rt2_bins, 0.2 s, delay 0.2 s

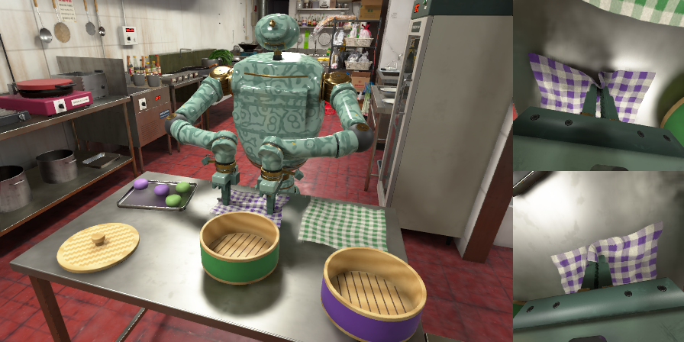R 498 -71 14, 0 0 -100, -100 6 0, 3. L 502 88 14, -1 0 -100, 100 -4 -1, 9. Base. Camera 1354 280 554, -87 -25 -42, -28 96 1

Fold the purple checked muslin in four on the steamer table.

0 135 127 153 128 129 128 255 135 129 153 128 128 128 243 128 128 128
